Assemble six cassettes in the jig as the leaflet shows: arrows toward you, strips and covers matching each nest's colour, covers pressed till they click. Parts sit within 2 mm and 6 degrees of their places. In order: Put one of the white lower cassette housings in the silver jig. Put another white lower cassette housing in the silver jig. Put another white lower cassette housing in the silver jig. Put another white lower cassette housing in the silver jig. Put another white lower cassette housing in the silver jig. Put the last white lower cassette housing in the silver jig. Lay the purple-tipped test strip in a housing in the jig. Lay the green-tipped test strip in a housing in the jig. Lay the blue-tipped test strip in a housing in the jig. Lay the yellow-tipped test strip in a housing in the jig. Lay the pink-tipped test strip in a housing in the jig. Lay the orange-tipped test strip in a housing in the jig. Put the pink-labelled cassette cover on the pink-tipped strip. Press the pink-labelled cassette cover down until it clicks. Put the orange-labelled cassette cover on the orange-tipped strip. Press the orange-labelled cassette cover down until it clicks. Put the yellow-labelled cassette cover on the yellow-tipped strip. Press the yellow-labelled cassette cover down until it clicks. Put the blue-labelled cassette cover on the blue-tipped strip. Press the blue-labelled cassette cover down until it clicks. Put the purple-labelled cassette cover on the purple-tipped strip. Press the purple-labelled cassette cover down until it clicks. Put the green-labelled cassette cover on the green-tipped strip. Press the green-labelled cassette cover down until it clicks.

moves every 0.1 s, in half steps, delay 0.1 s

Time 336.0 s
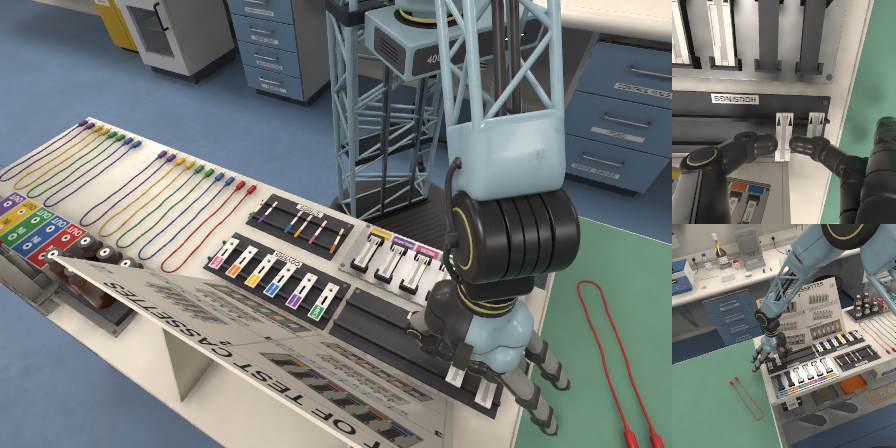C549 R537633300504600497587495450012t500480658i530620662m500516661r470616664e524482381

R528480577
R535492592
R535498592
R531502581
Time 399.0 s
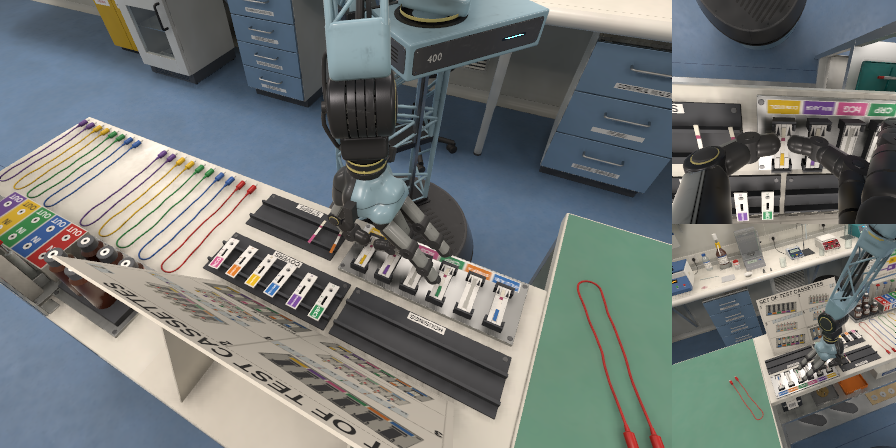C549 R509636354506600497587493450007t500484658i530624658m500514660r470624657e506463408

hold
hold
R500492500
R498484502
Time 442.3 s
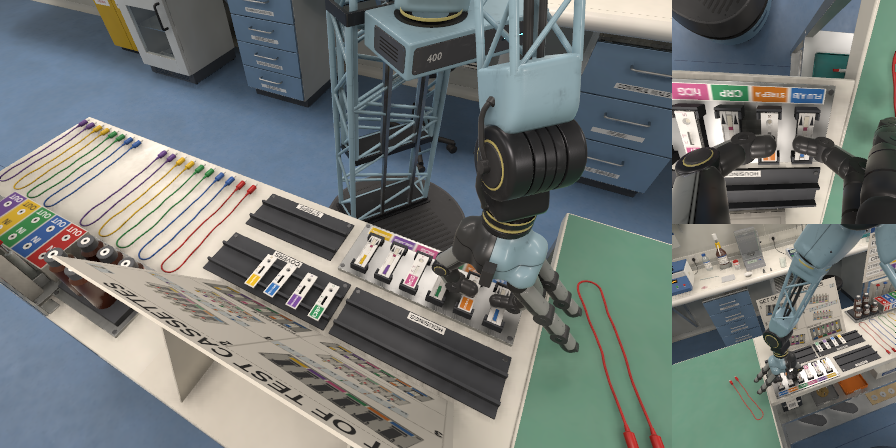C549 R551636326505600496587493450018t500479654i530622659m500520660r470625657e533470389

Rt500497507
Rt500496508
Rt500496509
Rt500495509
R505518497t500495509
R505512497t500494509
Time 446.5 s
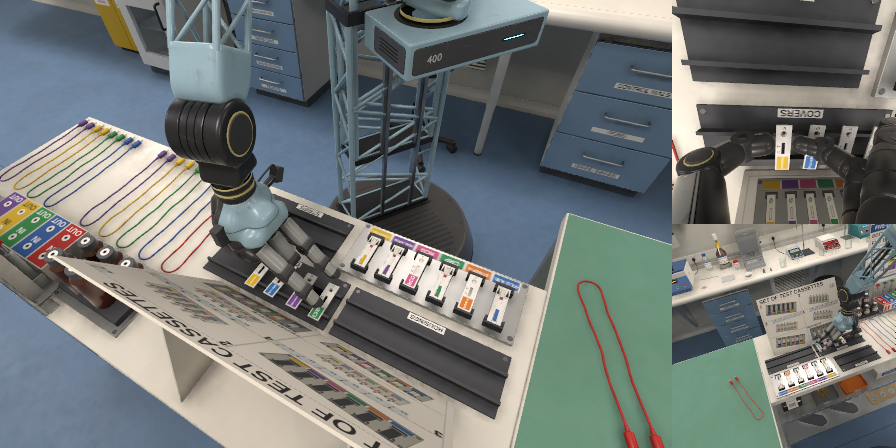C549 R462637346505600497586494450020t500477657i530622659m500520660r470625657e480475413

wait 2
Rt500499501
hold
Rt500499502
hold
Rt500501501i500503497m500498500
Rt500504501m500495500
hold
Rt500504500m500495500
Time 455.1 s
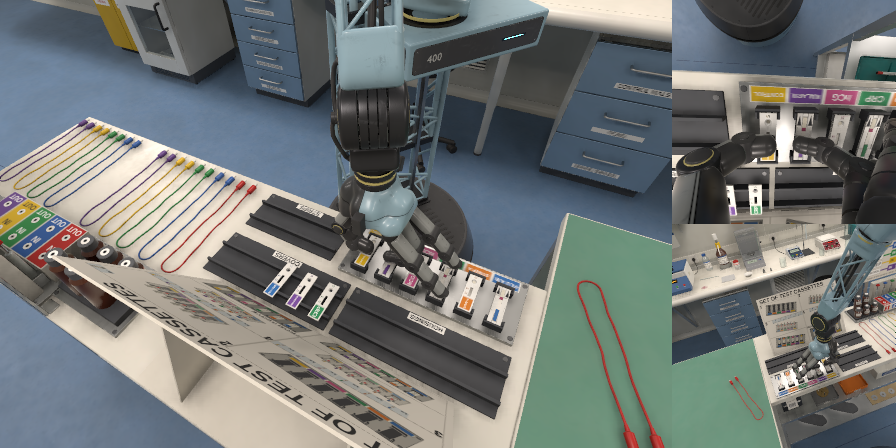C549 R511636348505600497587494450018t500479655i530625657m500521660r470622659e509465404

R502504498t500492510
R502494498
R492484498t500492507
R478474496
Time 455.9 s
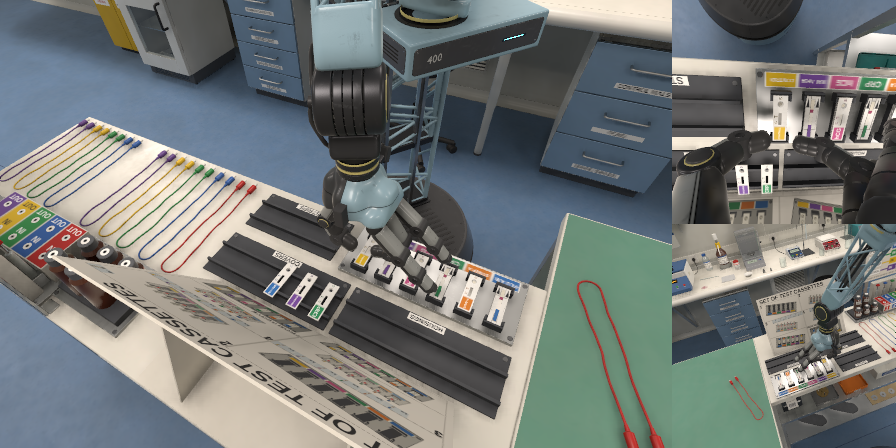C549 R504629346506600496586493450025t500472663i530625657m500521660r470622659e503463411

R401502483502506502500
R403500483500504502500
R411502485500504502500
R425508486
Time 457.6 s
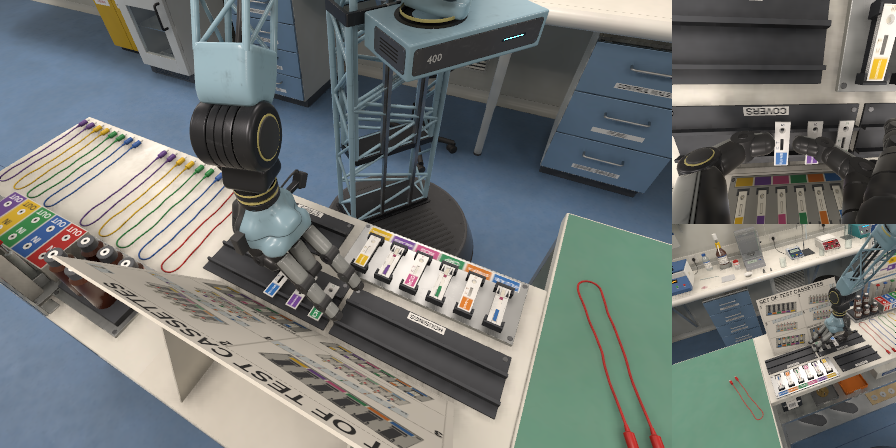C549 R471636341505600497584494446020t500477658i530625657m500521660r470622659e486474409

R500508500
hold
hold
hold
hold
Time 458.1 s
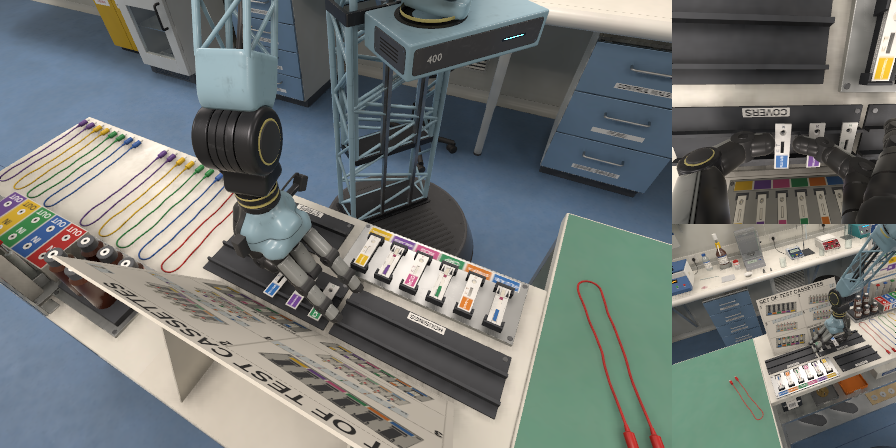C549 R471637341505600497584494446020t500477658i530625657m500521660r470622659e486475408

hold
Rt500502500m500497500r500502498
Rt500503500m500495500
Rt500504500
Rt500504500m500495500r500503497
Rm500495500
Rt500499500i500499501m500498499r500503497
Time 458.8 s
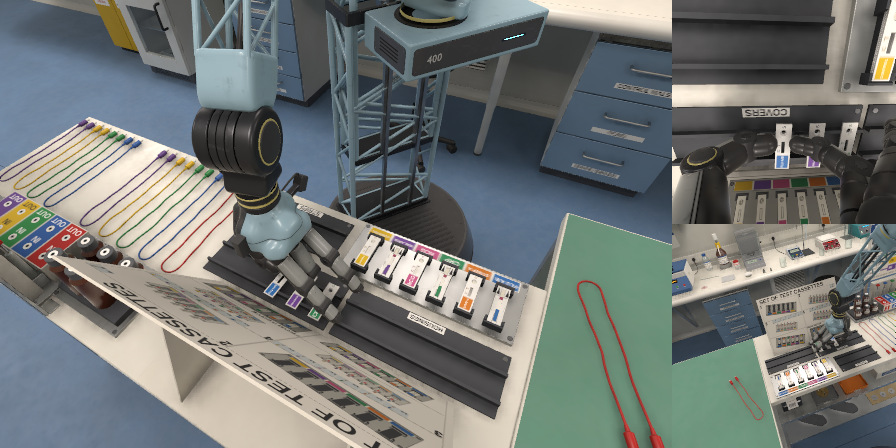C549 R471637341505600497584494446012t500480658i530625657m500516661r470621660e486475408

Ri500496504r500501499
Ri500494505
R500502502t500501500i500494505m500497499r500500499
Rr500501499
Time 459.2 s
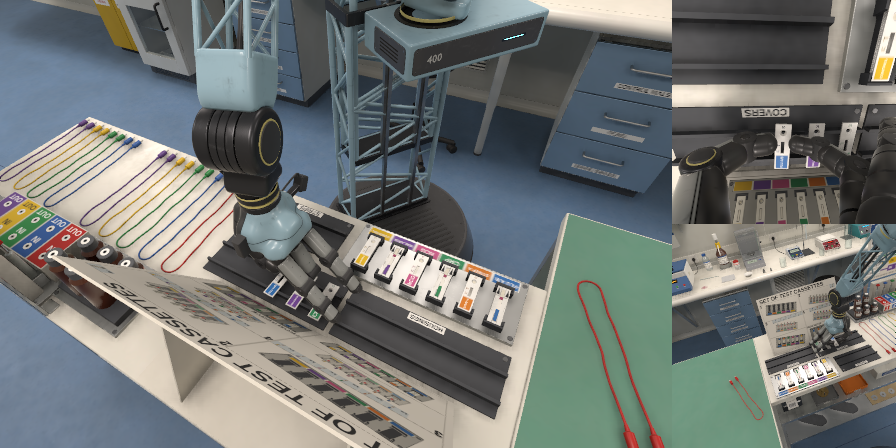C549 R471637341505600497584494446012t500480657i530620661m500516660r470619662e486475408

Ri500497502r500501499
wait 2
R500500500
R500498500
R500492500
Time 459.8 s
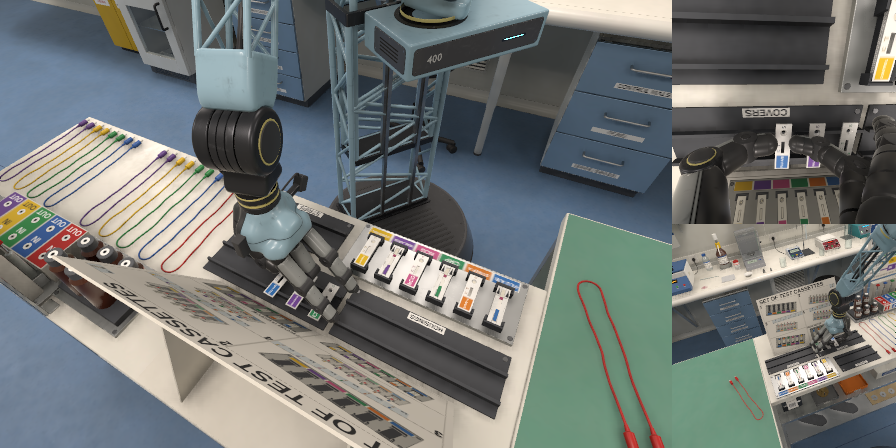C549 R471637341505600497584494446012t500480658i530616664m500516661r470616664e486475408

R502484500
R513470498
R527462497
R557468491
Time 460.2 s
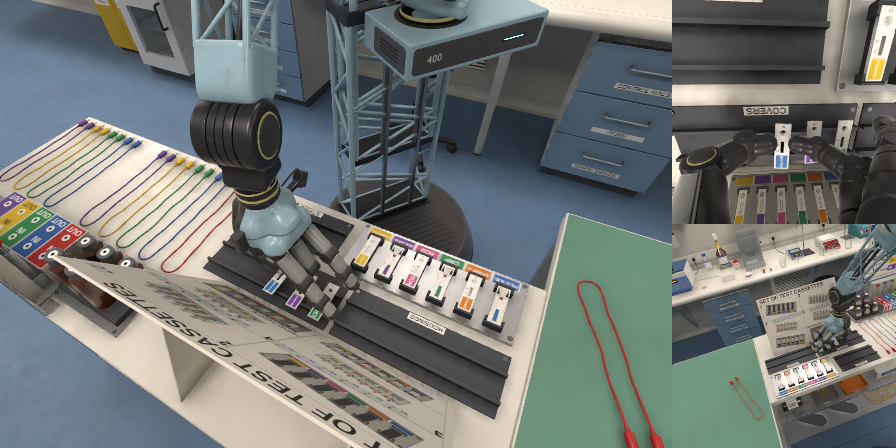C549 R472634341505600497584494446012t500480658i530616664m500515661r470616664e487473410

R587482484500498500500
R604494479
R607498482
R605498484500498500500
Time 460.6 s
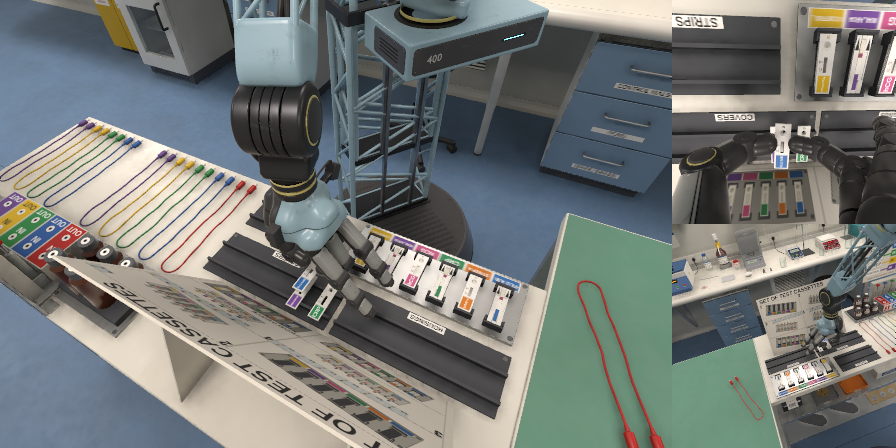C549 R487629338505600496584494447012t500480658i530616664m500515661r470616664e496468408

R605498482500496498500
R605500482
R605502484500498498500
R607500484500498500500
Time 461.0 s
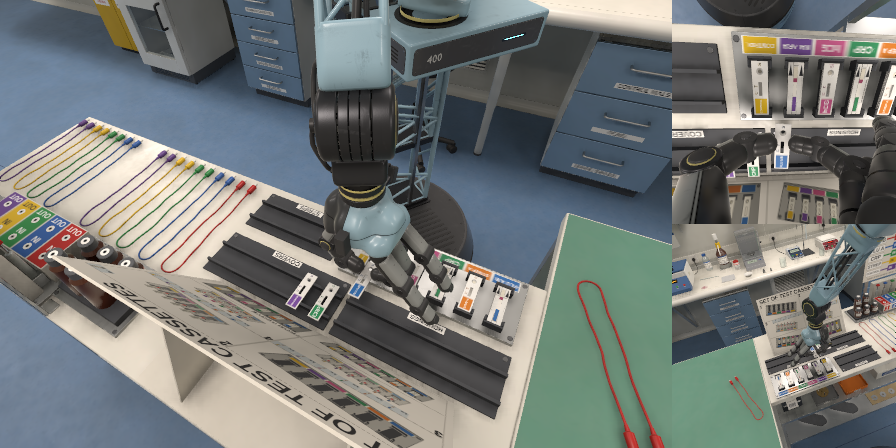C549 R509629334505600497585494448012t500480658i530616664m500515661r470616664e508466403

R607498482500496500500
R605500482
R605500482
R605500482500498498500
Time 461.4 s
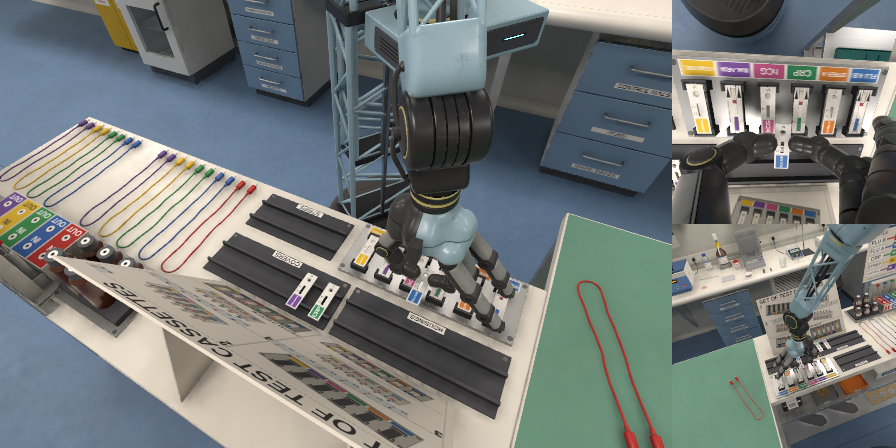C549 R531629330505600497586494450012t500480658i530616664m500515661r470616664e520465398

R603500481
R591502485
R576504488
R553508492
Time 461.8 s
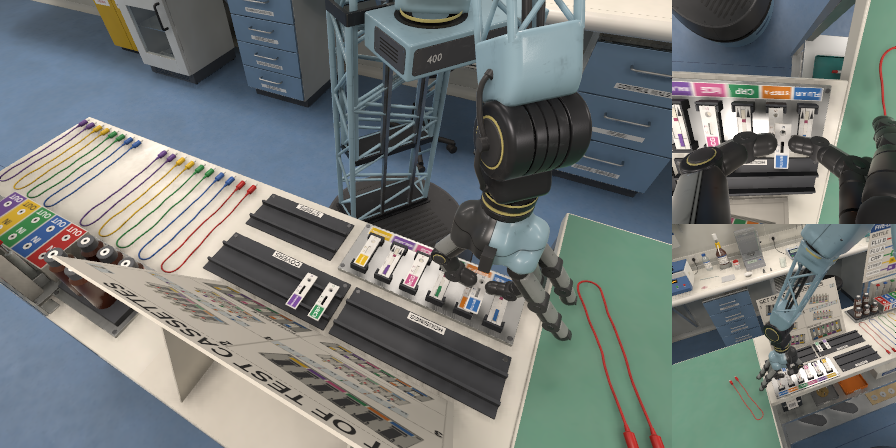C549 R551630327506600497587494450012t500480658i530616664m500515661r470616664e532466394

R529512495
R511508498
hold
R500500500
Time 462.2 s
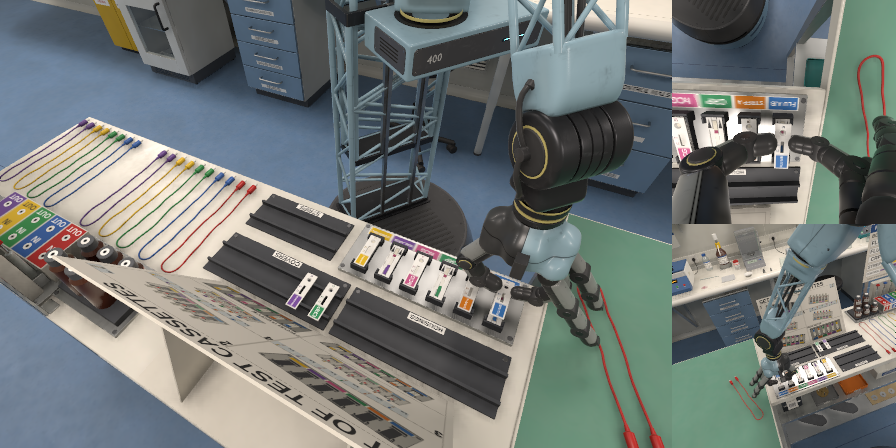C549 R559631326506600497587494450012t500480658i530616664m500515661r470616664e537468391

hold
hold
hold
R500506500
R500514500
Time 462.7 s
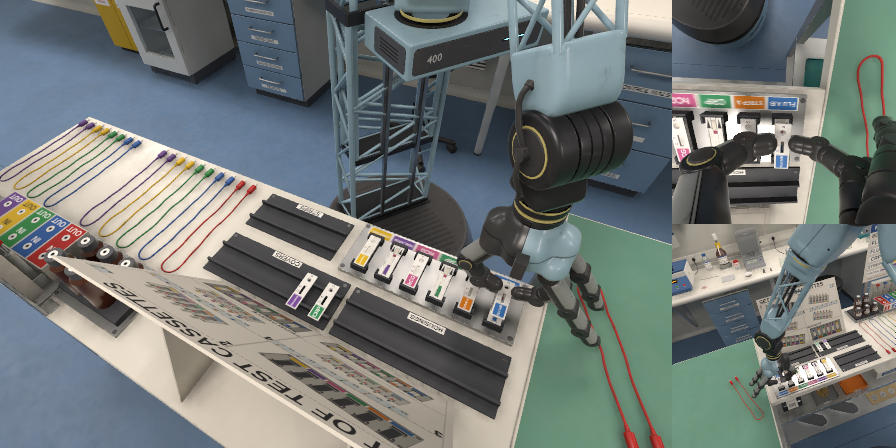C549 R559631326506600497587494450012t500480658i530616664m500515661r470616664e536468391

R498518500500500502500
R498514500
R500510500
R502506500
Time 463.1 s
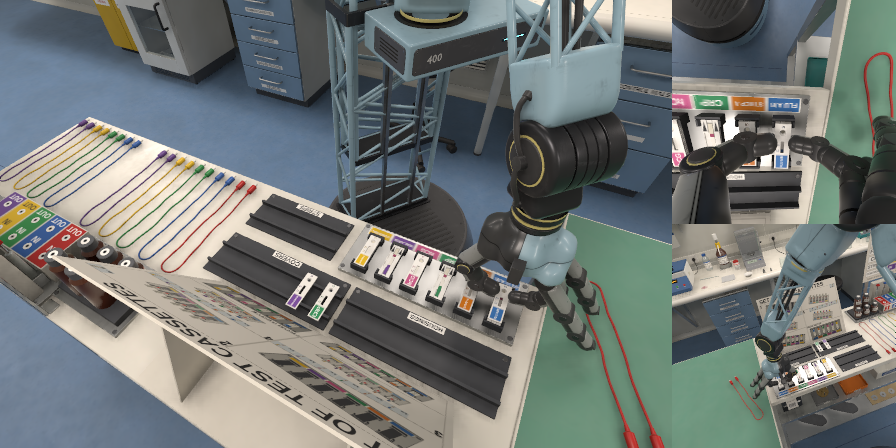C549 R559634325505600497587494450012t500480658i530616664m500515661r470616664e537470389

hold
hold
R500500500
hold
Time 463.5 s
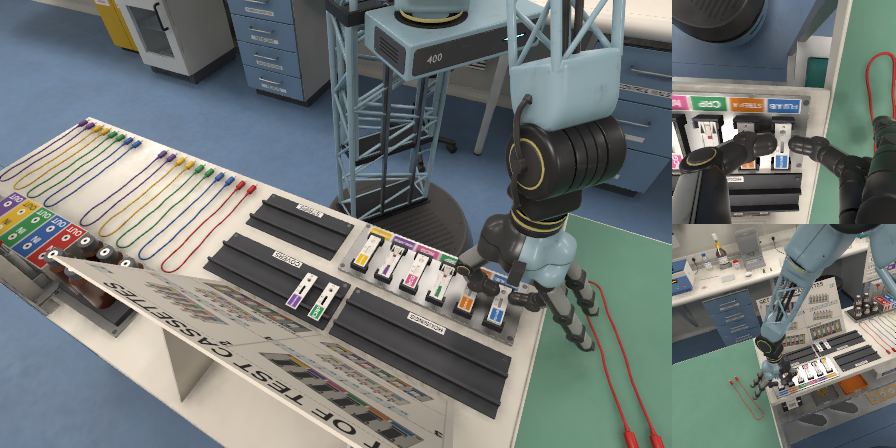C549 R559635325505600497587494450012t500480658i530616664m500515661r470616664e538470389

hold
Rm500499499r500502499
Rt500500499m500499500r500501500
Rt500499500m500501500
hold
Rt500498500i500501499m500503500
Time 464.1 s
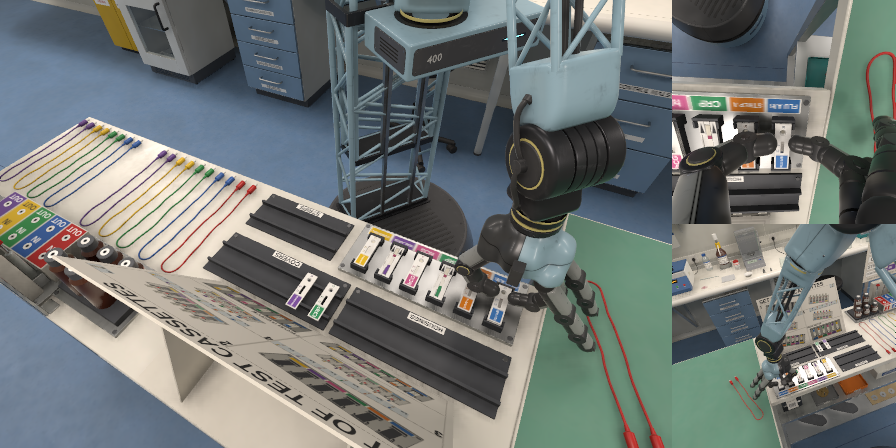C549 R559635325505600497587494450012t500479658i530616664m500515661r470617664e538470389

Rt500496500i500505496m500505500r500505496
Rt500498500i500507495r500507494
Ri500506495
Ri500503497r500505496
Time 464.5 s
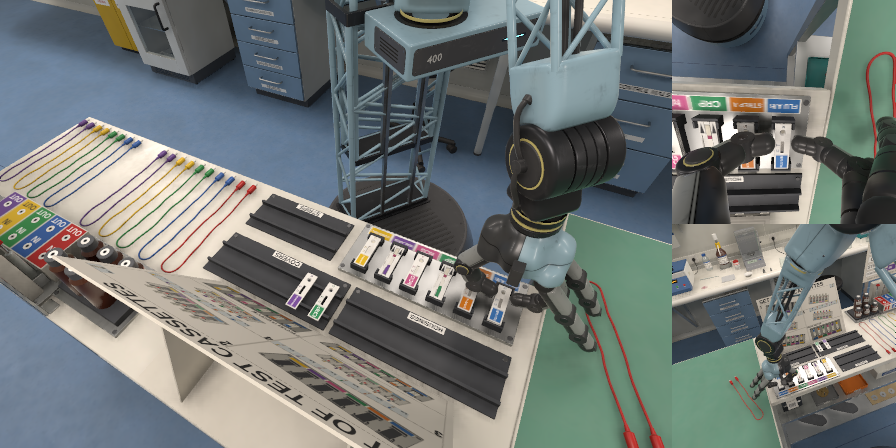C549 R559635325505600497587494450020t500477658i530621660m500520661r470619662e537470389

Ri500501499r500504496
Ri500505496
Ri500505496
hold
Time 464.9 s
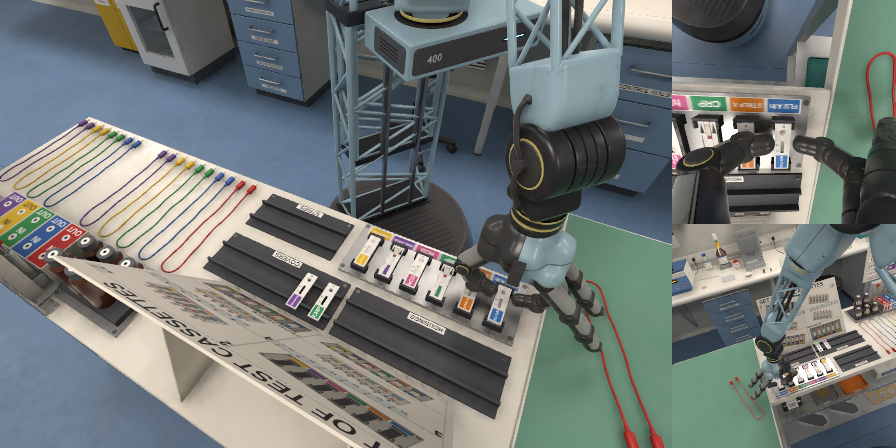C549 R559635325505600497587494450021t500477658i530622660m500521661r470623658e537470389

hold
R500494500i500501499
R500490498
R506488489500500498500
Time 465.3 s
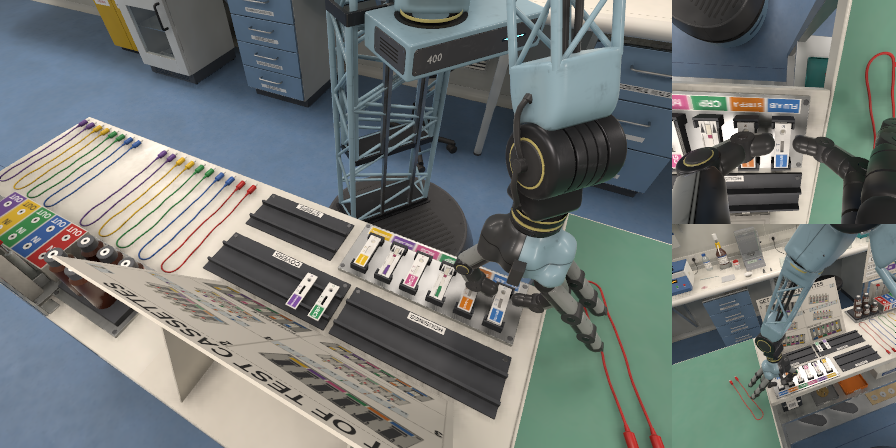C549 R559635325505600497587494451021t500477658i530623658m500521661r470624657e537470389

R510492478498500498500
R512500472498500498500
R511506474
R507512485
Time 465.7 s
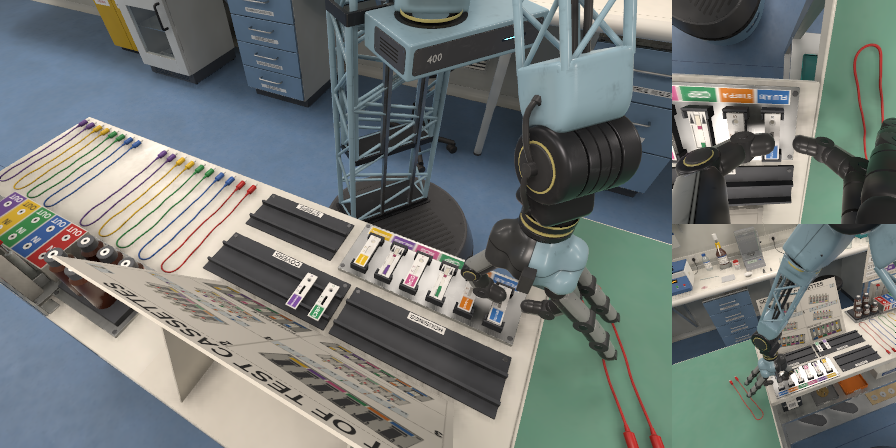C549 R561634321506600496587493451021t500477658i530623658m500521661r470624657e537471388

R503516494
R500516500
R502518500
R502520498
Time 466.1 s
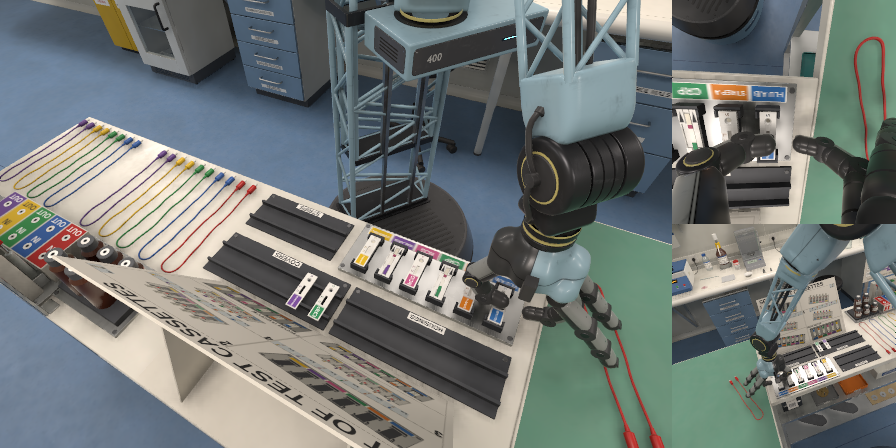C549 R561635320506600496587493450019t500478656i530623658m500521661r470624657e538473386

R502522498t500498504
R504522499
Rt500497506
hold
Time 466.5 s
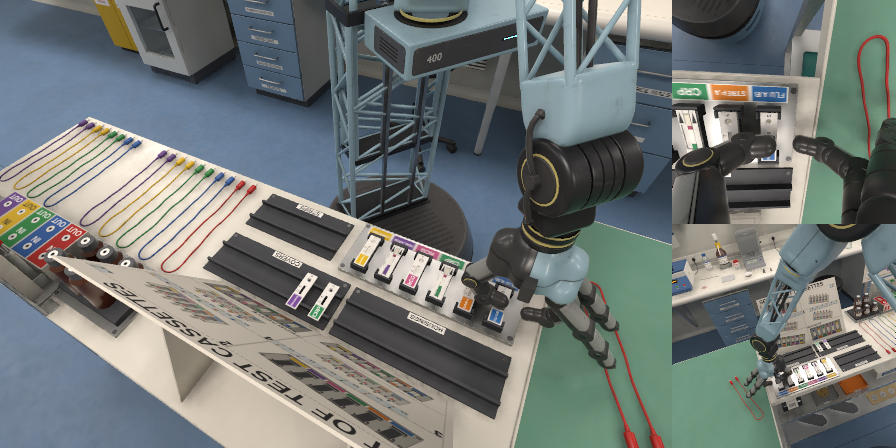C549 R561636320505600497587494450018t500479654i530623658m500521661r470624657e538473386

Rt500496507
Rt500496508
Rt500495509
hold
R504520499t500495509
